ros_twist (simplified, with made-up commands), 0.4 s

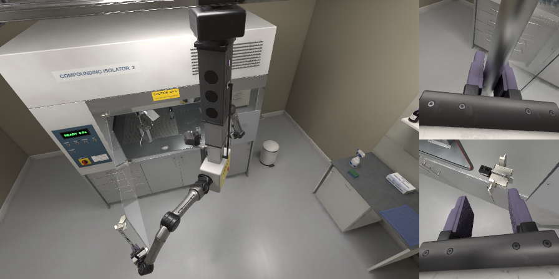R 36 -561 231, 75 -33 -58, -40 -92 -1, 50. L 325 775 229, 87 -47 -14, -48 -88 0, 17. Base. Camera -359 1019 1722, 27 -67 -69, -94 -35 -2

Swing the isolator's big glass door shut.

right_twist: {linear: {x: 0.000, y: 0.000, z: 0.000}, angular: {x: 0.00, y: 0.00, z: 0.00}}
right_gripper: {position: 0.050}
left_twist: {linear: {x: 0.000, y: 0.000, z: 0.000}, angular: {x: 0.00, y: 0.00, z: 0.00}}
left_gripper: {position: 0.012}
cmd_vel: {linear: {x: -0.201, y: -0.139}, angular: {z: -0.058}}
